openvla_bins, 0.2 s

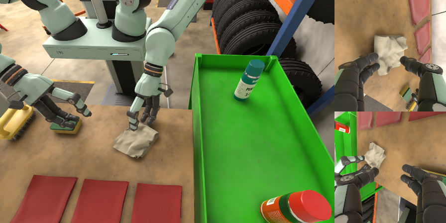R -303 17 540, 59 60 55, -81 36 47, 60, tips 0 -42 177, 15 41 178, -15 40 178. L -95 38 581, -27 89 36, -41 23 -88, 55, tips 0 37 176, 15 -40 179, -15 -40 179. Camera 1345, -2 -60 -80

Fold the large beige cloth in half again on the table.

128 128 128 128 128 128 100 128 128 128 128 128 128 128 128 128 134 114 128 128 128 128 84 128 128 128 128 129 128 128 129 128
